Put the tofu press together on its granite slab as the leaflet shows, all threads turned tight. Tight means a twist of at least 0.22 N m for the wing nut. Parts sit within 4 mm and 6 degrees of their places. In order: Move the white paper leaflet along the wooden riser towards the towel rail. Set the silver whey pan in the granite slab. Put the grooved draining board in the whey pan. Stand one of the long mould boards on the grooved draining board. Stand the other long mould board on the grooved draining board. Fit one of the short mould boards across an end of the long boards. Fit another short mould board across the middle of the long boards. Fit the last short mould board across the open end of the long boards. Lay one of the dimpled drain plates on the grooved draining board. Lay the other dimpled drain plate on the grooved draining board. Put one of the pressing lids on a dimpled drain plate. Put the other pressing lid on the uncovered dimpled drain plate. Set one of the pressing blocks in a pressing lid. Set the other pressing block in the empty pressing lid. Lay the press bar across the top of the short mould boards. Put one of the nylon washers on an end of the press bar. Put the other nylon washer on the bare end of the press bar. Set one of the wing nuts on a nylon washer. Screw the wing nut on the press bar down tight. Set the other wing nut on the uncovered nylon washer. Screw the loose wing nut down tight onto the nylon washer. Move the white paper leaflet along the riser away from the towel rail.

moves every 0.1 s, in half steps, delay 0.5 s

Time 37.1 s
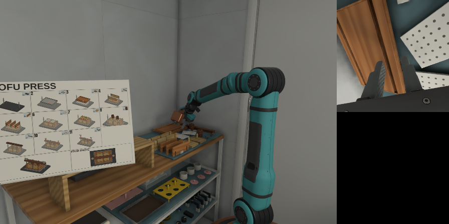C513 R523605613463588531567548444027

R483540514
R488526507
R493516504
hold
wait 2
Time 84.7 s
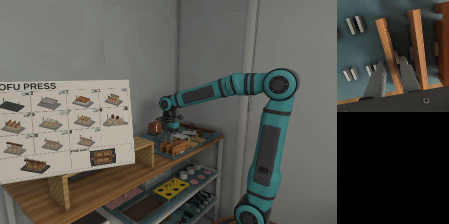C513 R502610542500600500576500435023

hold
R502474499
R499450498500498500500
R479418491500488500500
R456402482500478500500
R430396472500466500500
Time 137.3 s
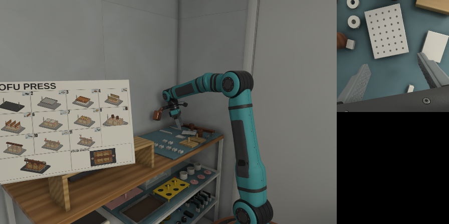C513 R524606611533594492477499403078

R513536495
R515544494
R515542494
R511530496
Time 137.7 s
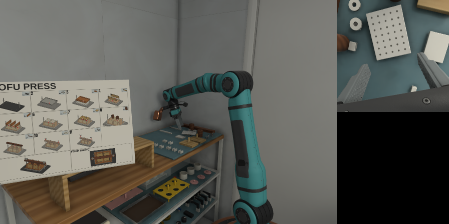C513 R524606611533594492477500403078

R509520495
hold
hold
hold
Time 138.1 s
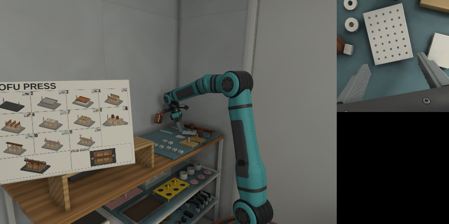C513 R526613610533594492477500403078

R500498500500500500460
R500498500500500500460
R500498500500500500460
R501498497500500500490
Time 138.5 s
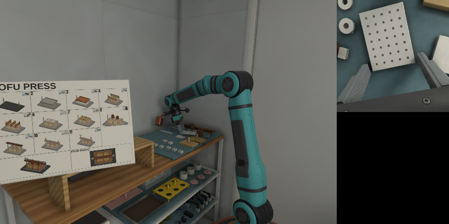C513 R527615610533594492477500403078

R501498497500500500490
R501498497500500500490
hold
hold
hold
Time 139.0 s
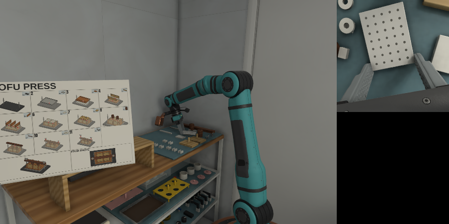C513 R527615610534594492477500403068

hold
hold
hold
R499498496
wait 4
R501484497
R499470496501498502500
R480456482502484506500
R459454464503470509500
R440456449504458511500
R430460443503454512500
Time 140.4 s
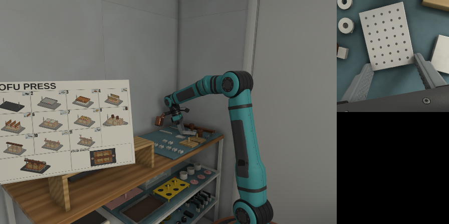C513 R527615610534594492477500403068

R425466442502454512500
R424468441501454512500
R423468442501454514500
R423466442498454514500
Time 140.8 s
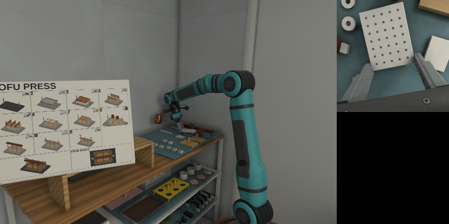C513 R523609607531595497488501401068

R421466442497454514500
R421468441498454514500
R422466441497454514500
R422464442496454513500
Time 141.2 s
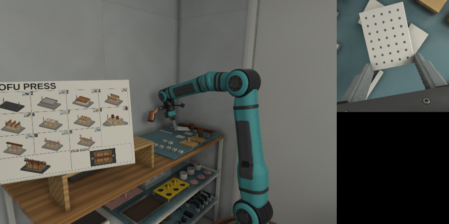C513 R511604597524597506515502401068

R424464444495454513500
R422466442494454512500
R423464441493454512500
R423464439492456511500
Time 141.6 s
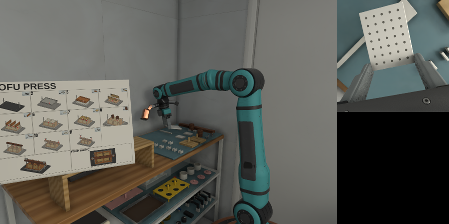C513 R497598587515598510541503409068

R425464440491454511500
R426466439490454510500
R427466436490454509500
R426466435490454510500
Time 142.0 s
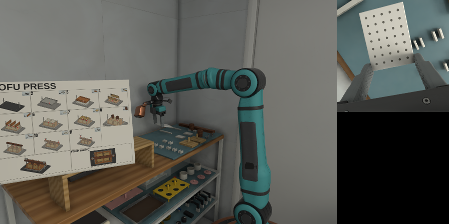C513 R484593578505599510564505424068

R427466435491454508500
R428466435490454508500
R430468433487454506500
R430470432487454505500
